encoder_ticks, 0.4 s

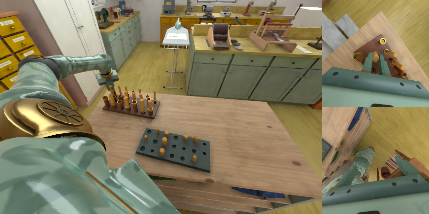R joints 142 74 -118 125 -110 121 -172, 329 -336 368, 0 1 -100, 0 -100 -1, 110. L joints 39 86 -55 63 99 -71 78, 333 756 135, 8 30 -95, 97 -23 0, 17. Torso joints 431. Base. Camera 95 59 612, 50 51 -70, 71 -70 0
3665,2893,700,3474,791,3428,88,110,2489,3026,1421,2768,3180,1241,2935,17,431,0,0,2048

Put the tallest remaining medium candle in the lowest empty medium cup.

3664,2890,701,3473,793,3427,91,110,2474,2999,1414,2738,3167,1275,2919,0,431,0,0,2048
